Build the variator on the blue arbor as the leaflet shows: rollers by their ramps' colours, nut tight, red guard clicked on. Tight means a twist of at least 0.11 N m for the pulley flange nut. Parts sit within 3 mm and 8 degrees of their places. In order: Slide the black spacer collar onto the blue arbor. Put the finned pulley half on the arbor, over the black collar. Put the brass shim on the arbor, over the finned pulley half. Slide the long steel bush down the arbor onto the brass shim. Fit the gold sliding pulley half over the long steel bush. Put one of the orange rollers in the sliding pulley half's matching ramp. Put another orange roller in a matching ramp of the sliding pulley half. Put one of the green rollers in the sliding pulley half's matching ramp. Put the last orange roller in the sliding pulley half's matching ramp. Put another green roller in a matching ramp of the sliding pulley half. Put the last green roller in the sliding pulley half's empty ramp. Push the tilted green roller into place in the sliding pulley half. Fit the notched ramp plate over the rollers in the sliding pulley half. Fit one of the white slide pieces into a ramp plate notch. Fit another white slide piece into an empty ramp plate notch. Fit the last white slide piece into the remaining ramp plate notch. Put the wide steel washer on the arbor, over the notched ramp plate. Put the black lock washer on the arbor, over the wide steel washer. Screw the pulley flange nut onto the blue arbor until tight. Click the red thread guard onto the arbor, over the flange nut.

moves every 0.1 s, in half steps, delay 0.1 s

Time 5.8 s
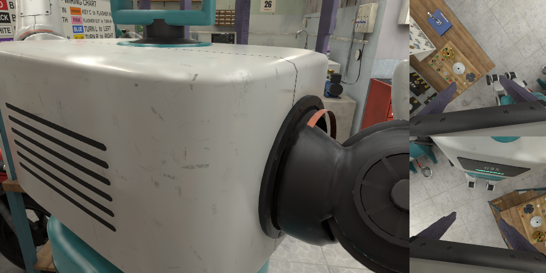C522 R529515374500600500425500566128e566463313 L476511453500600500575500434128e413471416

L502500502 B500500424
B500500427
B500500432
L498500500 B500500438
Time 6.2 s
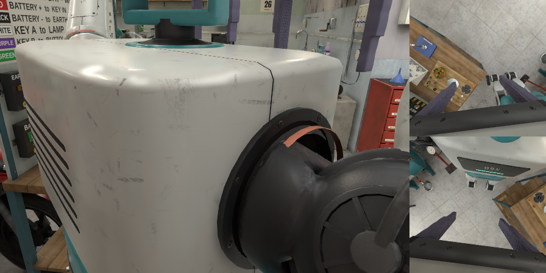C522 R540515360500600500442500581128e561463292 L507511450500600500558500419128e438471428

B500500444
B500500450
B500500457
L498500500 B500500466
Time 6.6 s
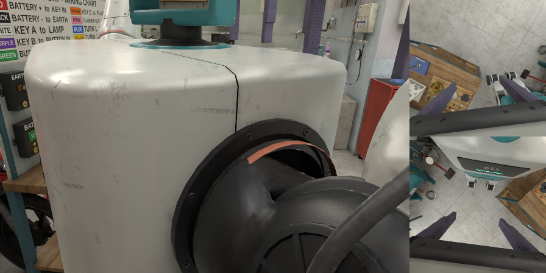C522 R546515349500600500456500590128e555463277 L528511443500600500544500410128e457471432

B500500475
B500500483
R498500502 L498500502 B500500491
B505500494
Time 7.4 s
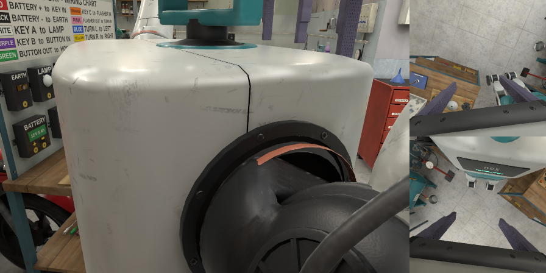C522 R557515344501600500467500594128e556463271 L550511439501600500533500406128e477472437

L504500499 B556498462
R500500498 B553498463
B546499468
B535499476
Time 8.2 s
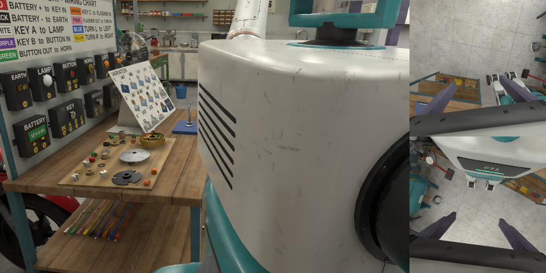C522 R591516342500600500481500598128e580463269 L597511437500600500519500402128e528471445

B510500517
B515500523
R502500502 B520500528
L498500502 B524501534
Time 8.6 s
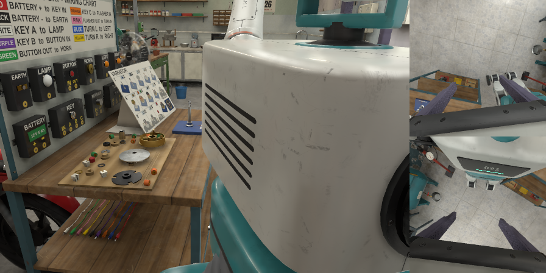C522 R594516347500600500475500597128e586463272 L595511442500600500525500403128e526472446

R500500502 B527501539
B530501544
B533501550
B536502555
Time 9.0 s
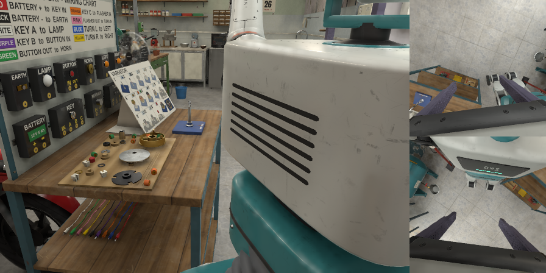C522 R604515360500600500463500593128e604463284 L593511455500600500537500407128e524472450

B539503559
B541503563
B544503567
L498500500 B547503570
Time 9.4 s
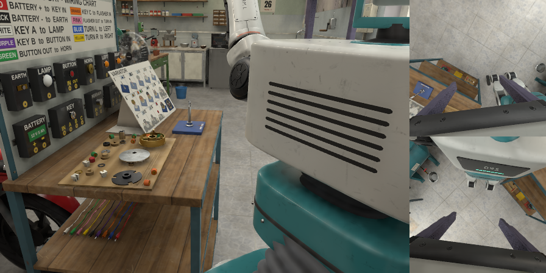C522 R614515381500600500447500585128e627463306 L585511472500600500553500415128e518472455

B549503574
B550503577
B551504579
R498500500 B553504580
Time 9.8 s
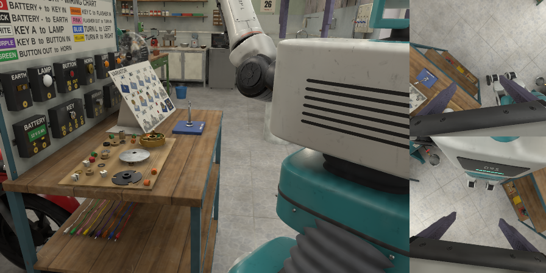C522 R621515409500600500429500570128e651463338 L572511491500600500571500430128e511472459

B554504582
B555504583
R498500500 B556504584
B556504584
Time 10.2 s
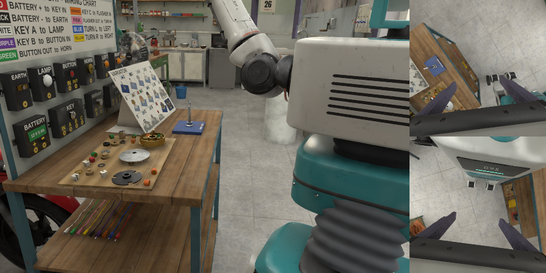C522 R621515441500600500413500550128e667463380 L553511508500600500587500450128e502472462

B555505584
B555505584
B554504583
B553504581
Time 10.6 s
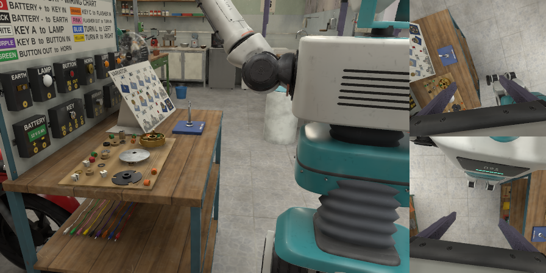C522 R612515473500600500403500526128e673463425 L530511520500600500597500474128e493472462

B552504578
B550503576
B548503574
B546503571
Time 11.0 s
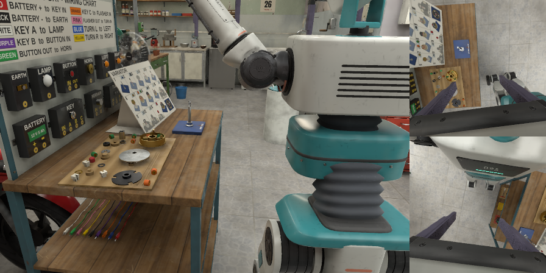C522 R598516499500600500400500502128e668463468 L506511526500600500600500498128e484472460

B544503567
B542502563
B539502559
B536502554
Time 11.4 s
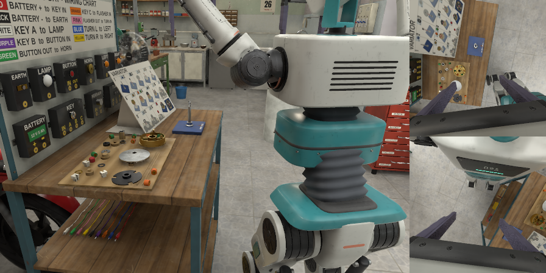C522 R581515518500600500402500482128e655463503 L486511526500600500598500518128e477472457

B533501549
L500500500 B529501544
R502500500 B526501539
B522501534
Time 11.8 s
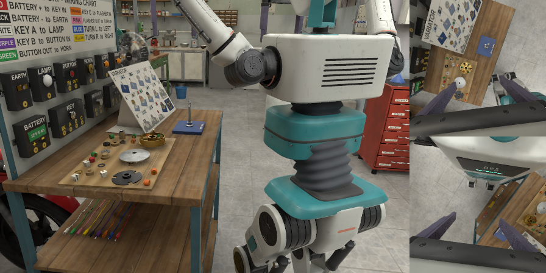C522 R566516530500600500405500468128e641463526 L471511523500600500595500532128e472472454

B518500529
B515500522
B511500516
R502500502 L502500502 B507500510
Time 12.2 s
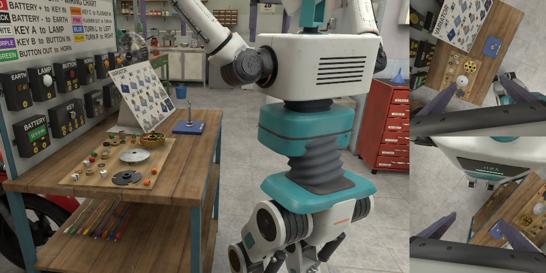C522 R558515535500600500408500460128e632463539 L463511521500600500592500540128e470472452

hold
hold
hold
hold
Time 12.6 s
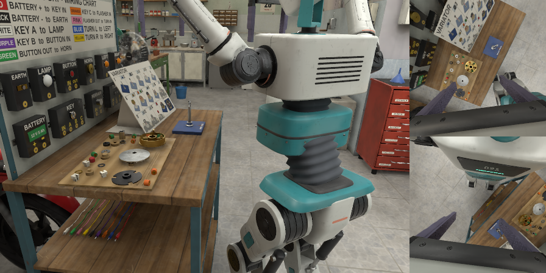C522 R557515536500600500409500459128e630463542 L462511521500600500591500541128e470472451

hold
hold
L497498497500498500500
L490498492500496502500
L482496486502492502500
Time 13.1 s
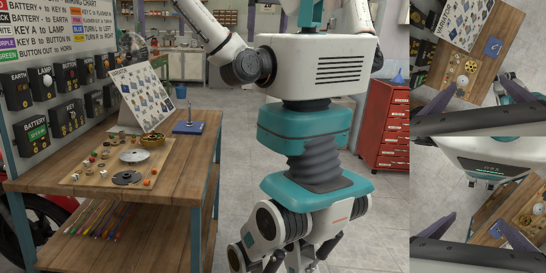C522 R557515536500600500409500459128e630463542 L462511520500600500591500541128e470472451

L477494479502488502500e501500477
L469494472505484503500e502500471
L464494467505482503500e500502465
L460494458505480503500e499506461
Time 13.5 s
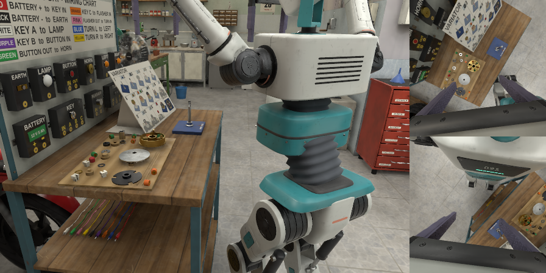C522 R557516536500600500409500459128e630463542 L457510516498600502587500549128e469472446

L456496451504476501500e498508457
L453498445504474501500e499512453
L449500440506472501500e499514449
L448506436506470501500e500520445
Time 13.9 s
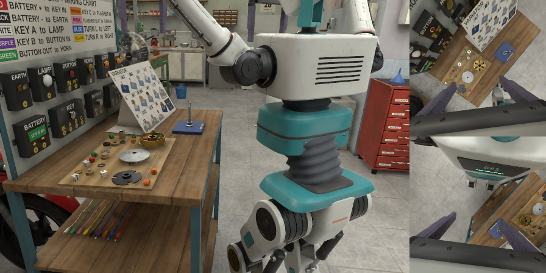C522 R557515536500600500409500459128e630463542 L447509506497600506577499564128e469474437

L448512432506468499500e498524445
L451520429505468497500e498530445
L452528427507468494500e497534443
L457538428506470492500e496540446
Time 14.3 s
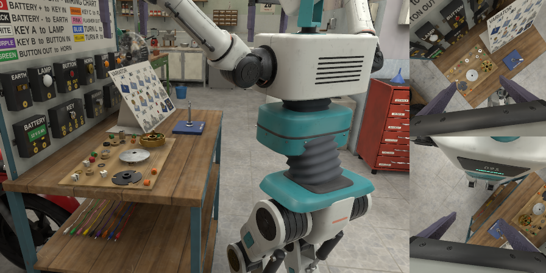C522 R557516536500600500409500459128e630463542 L436512491496599511560494580128e468480424

L460546433506470490500e493546450
L466554440506470488500e490550457
L470560447503472487500
L476568456503476485500
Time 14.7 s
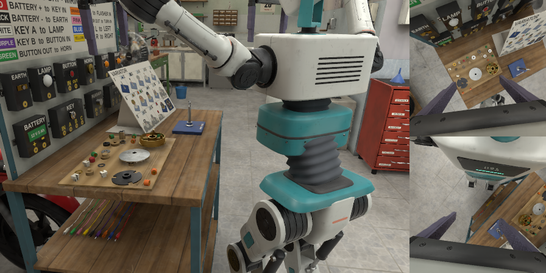C522 R557516536500600500409500459128e630463542 L427521477501599517539484591128e467490413

L482572467503478485500
L487576478501480485500e487562478
L491576490499484486500e481562490
L497576505499488486500e479562499
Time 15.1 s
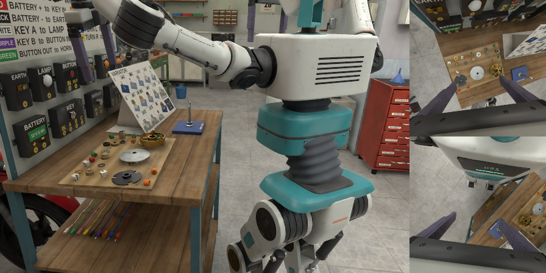C522 R557515536500600500409500459128e630463542 L423537469509597520521478595128e464504407

L501572514499490486500e477560507
L505566523497494488500e475556516
L510560533496496491500e474552522
L511554540494498493500e477542526
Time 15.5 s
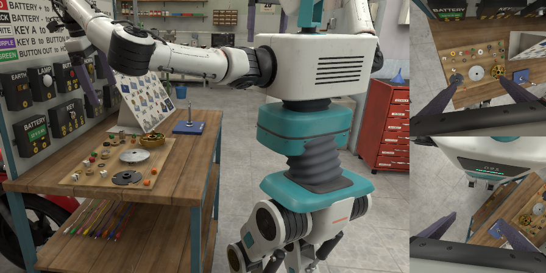C522 R557515536500600500409500459128e630463542 L423553472518596521511477597128e459517408

L512546542495500495500e476534530
L512540544493500497500e477530532
L511530547494502499500e479520535
L511524547492504502500e480512537
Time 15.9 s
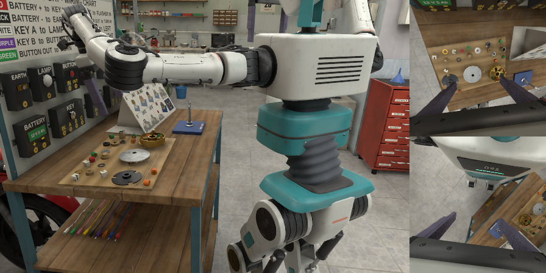C522 R557515536500600500409500459128e630463542 L425564481522596517509481598128e454525414

L511518547493502504500e482508537
L508510543494502508500
L507504539494504510500
L504500536492502510500e488500536
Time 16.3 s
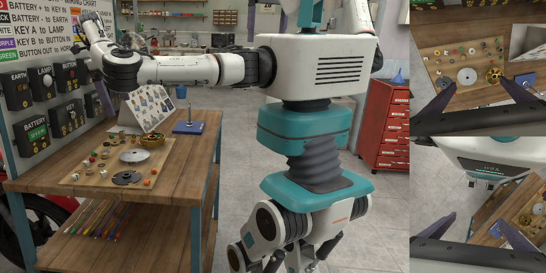C522 R557515536500600500409500459128e630463542 L428568491519598511512487598128e450527423

Re500498502 L501498533492502510500e491488531
L500496529494502510500e494484526
L498490527494502512500e496482526
L499488523494500512500e498484519
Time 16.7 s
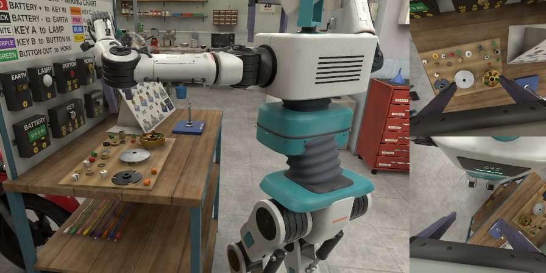C522 R557516536500600500409500459128e630463542 L428568498512599505514493599128e448526429

L498490517496500511500e497488515
L497490513496500509500e499486513
L498492511497500507500e500486508
L498492509497500507500
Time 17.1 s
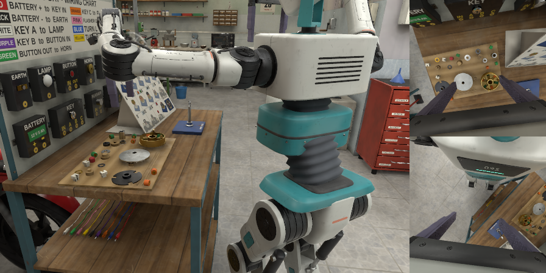C522 R557515536500600500409500459128e630463542 L428565502504600501515498599128e447522434

L497494507
L497496505499500504500
hold
hold
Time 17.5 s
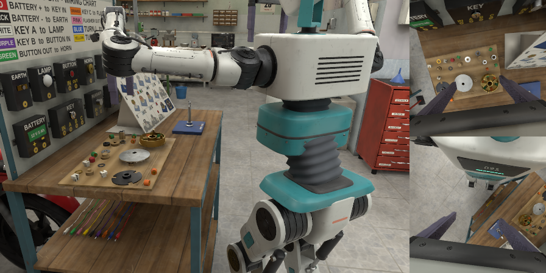C522 R557515536500600500409500459128e630463542 L427564504500600500515500599128e447521435

L494512501500500500460
L484526504500500500460
L471548509500500498460
L460568511500500500460
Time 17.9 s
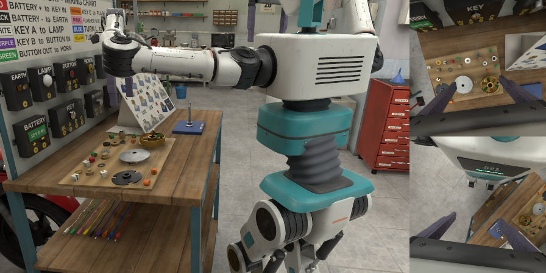C522 R557515536500600500409500459128e630463542 L426567504500600500515500599118e447521435

L452584513502500500460
L448590516502500500460
L446590516
L450588515e495504534
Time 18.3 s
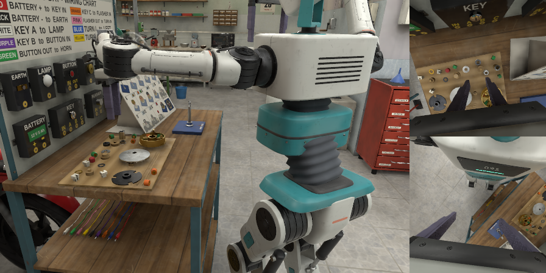C522 R557515536500600500409500459128e630463542 L416584507501600500515500599038e446523439

L460578513
L468564511
L483550506
L492534502
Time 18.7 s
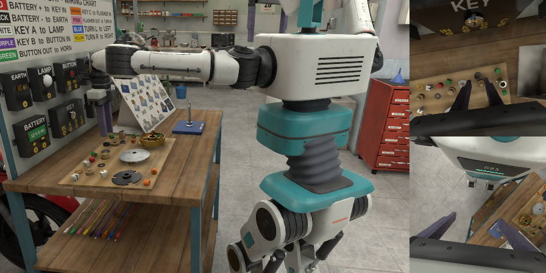C522 R557515536500600500409500459128e630463542 L407601510501600500515500599038e445525446

L498516500
hold
hold
L500508502
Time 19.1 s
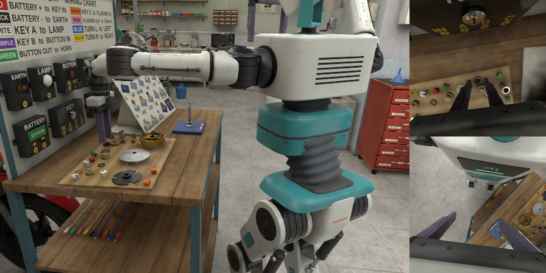C522 R557515536500600500409500459128e630463542 L406606510501600500515500599038e445526447

L501518504
L500522502
L498522500
L500514500
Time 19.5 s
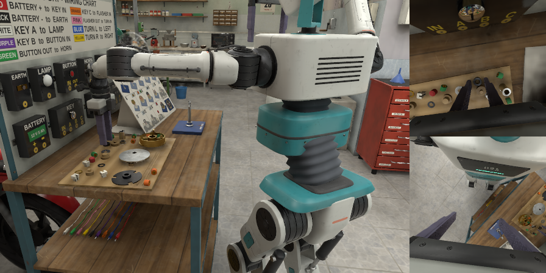C522 R557516536500600500409500459128e630463542 L406609511500600500515500599038e445527448

L500504500
hold
L500500500500500500482
L500500500
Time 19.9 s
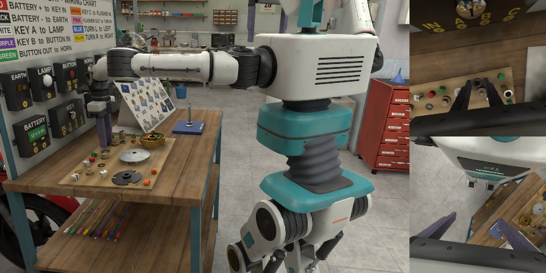C522 R557515536500600500409500459128e630463542 L406610511500600500515500599038e445527448

hold
hold
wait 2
L500498500
L500488500
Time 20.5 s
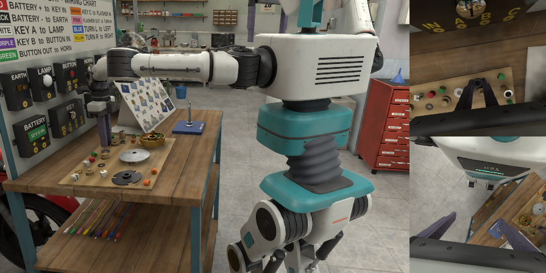C522 R557515536500600500409500459128e630463542 L406610511500600500515500599025e445527448

L502476502
L520462514
L540452530
L559452542
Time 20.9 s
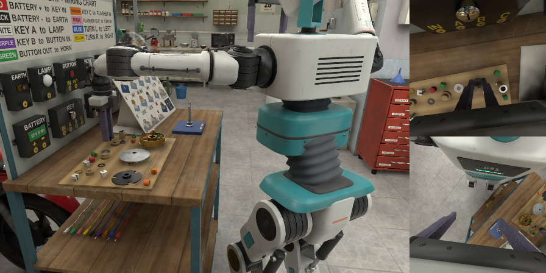C522 R557515536500600500409500459128e630463542 L409604513500600500515500599025e445526447

L573460551e500482518
L578466556e501478524
L580468555
L580468555
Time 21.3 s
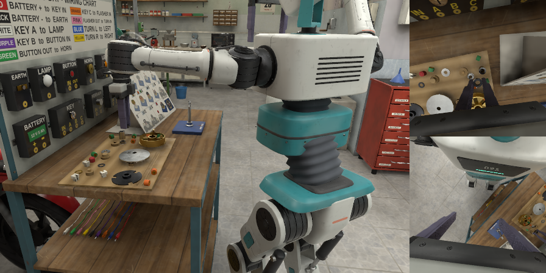C522 R557516536500600500409500459128e630463542 L425596524500600500515500599025e445522451

L580468555
L581468557
L581468557
L580470555e511480555
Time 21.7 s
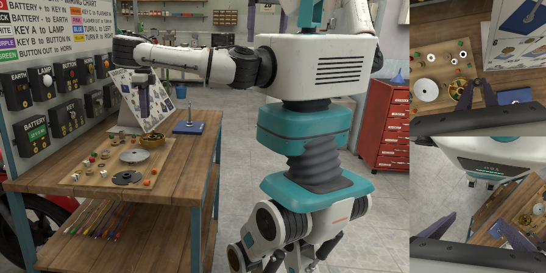C522 R557515536500600500409500459128e630463542 L442588536500600500515500599025e446519460

L578470556e515474556
L579468558
L579468558
L578468556
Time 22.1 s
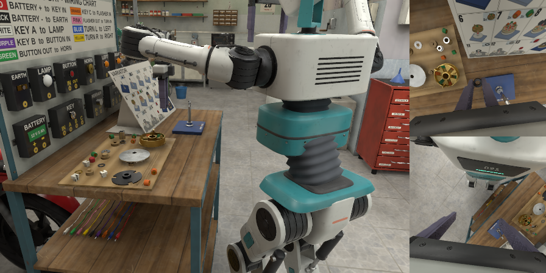C522 R557516536500600500409500459128e630463542 L460582548500600500515500599025e449515472

L576470552
L566476546
L556482540e526484543
L551488535e528482543
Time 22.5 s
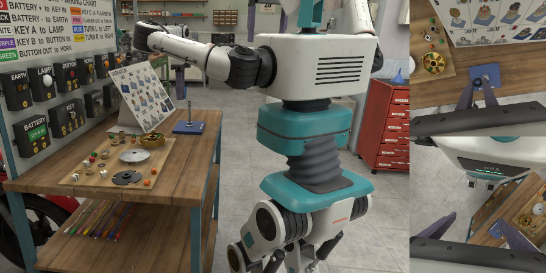C522 R557515536500600500409500459128e630463542 L476576559500600500515500599025e455511486

L544496533
L527510520
L510520508
L502514502
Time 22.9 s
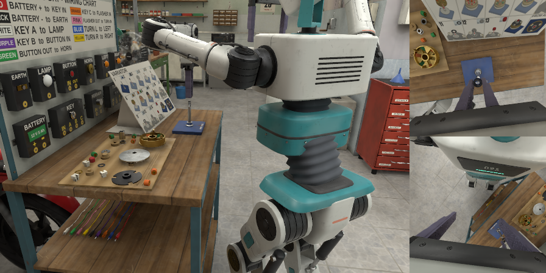C522 R557516536500600500409500459128e630463542 L483576565500600500515500599025e460509493

hold
hold
L500506500
L500514500
L500520500
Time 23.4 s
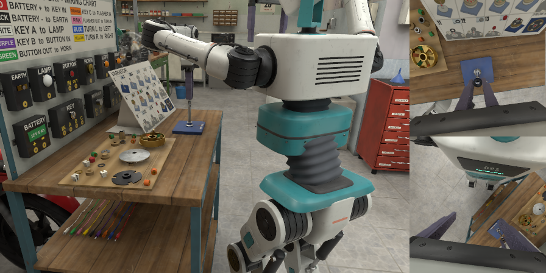C522 R557515536500600500409500459128e630463542 L484578565500600500515500599025e460510493

L500522500
L498530500
L498538500
L500542500
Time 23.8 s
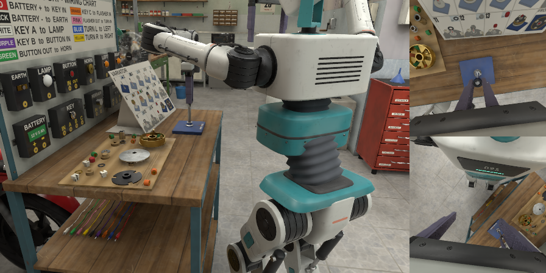C522 R557515536500600500409500459128e630463542 L484583565500600500515500599025e460513494

L500544500
L500552500
L500558500e499520504
L500554500
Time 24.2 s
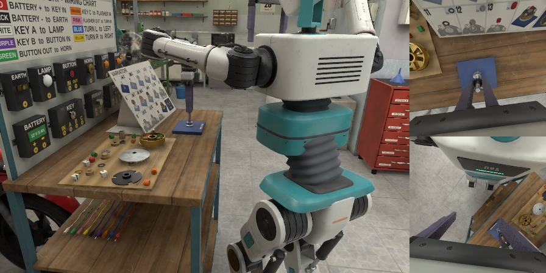C522 R557515536500600500409500459128e630463542 L484593565500600500515500599025e459518494

L500544500
L500530500
L500518500
hold
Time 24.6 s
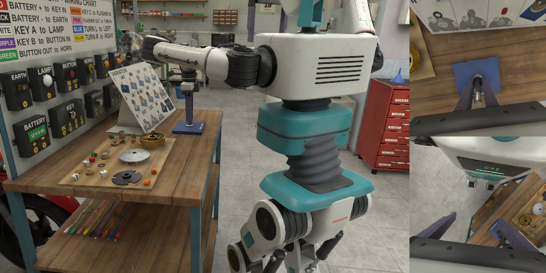C522 R557516536500600500409500459128e630463542 L483603565500600500515500599025e459522495

hold
L500500500
hold
L500500500500500500510
L500500500500500500508
hold
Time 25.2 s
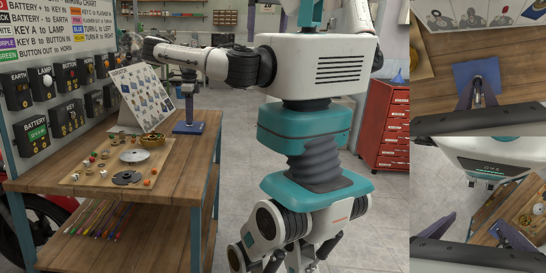C522 R557515536500600500409500459128e630463542 L484604565500600500515500599025e459522495

hold
L500498500
L500488500
L500472500
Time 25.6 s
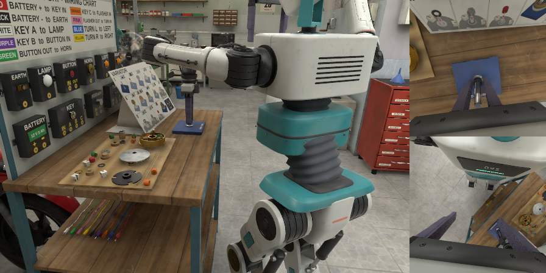C522 R557515536500600500409500459128e630463542 L484604565500600500515500599033e459522495

L500454500
L500438500
L500430500e503466495
L500430498e505462497
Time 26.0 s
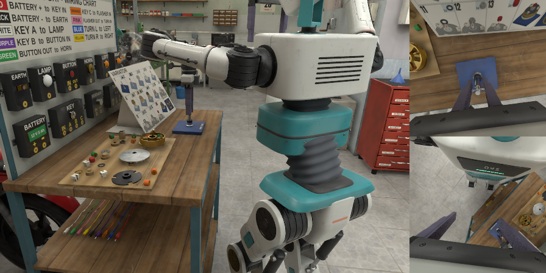C522 R557516536500600500409500459128e630463542 L484592565500600500515499599033e459518494

L497428495
L492430481500500500540
L476452450500502500540
L459480421498504500540
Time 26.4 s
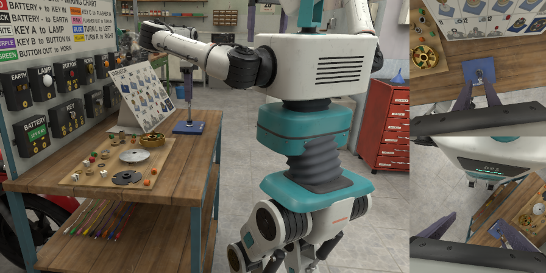C522 R557515536500600500409500459128e630463542 L482577562500600501515499599033e459511491

L452504408498508500540
L452518406500510500540
L452524406498512500540e468520403
L452524406498512500540e476520405
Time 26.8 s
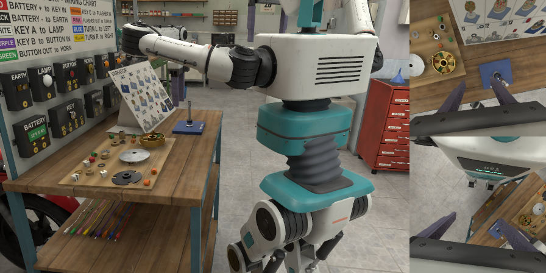C522 R557516536500600500409500459128e630463542 L472579542500600501521499598073e450513472

L454524406498514500533e484522401
L454524406498514500500
L454524406498514498500
L452522406498514500500
